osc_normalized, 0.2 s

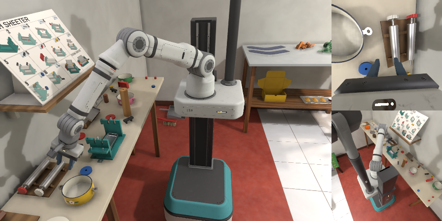R 561 -510 71, 0 -40 -92, -2 -92 40, 41. Base. Camera 1151 75 713, -84 -20 -51, -20 98 -6

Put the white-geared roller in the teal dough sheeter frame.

[0.034, -0.124, -0.012, -0.008, 0.007, 0.029, 0.26, 0.000, 0.000, 0.000]
